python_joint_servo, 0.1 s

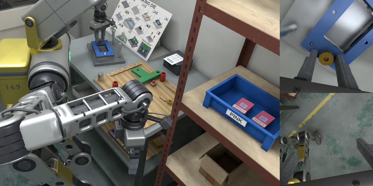R joints 25 120 -10 124 122 -89 25, 275 -375 316, 0 0 -100, 0 -100 0, 110. L joints 55 98 -83 74 103 -65 -80, 262 653 67, 0 0 -100, -80 -60 0, 35. Torso joints 387. Base. Camera 153 -895 985, 19 74 -65, 98 -16 10
right.servo_j([0.432, 2.093, -0.166, 2.173, 2.133, -1.547, 0.437])
right.gripper.move(0.110)
left.servo_j([0.961, 1.705, -1.449, 1.294, 1.794, -1.133, -1.388])
left.gripper.move(0.035)
torso.move(0.387)
base.move(0.000, 0.000, 0.000)

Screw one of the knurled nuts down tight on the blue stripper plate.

left.servo_j([0.948, 1.705, -1.438, 1.293, 1.797, -1.131, -1.127])
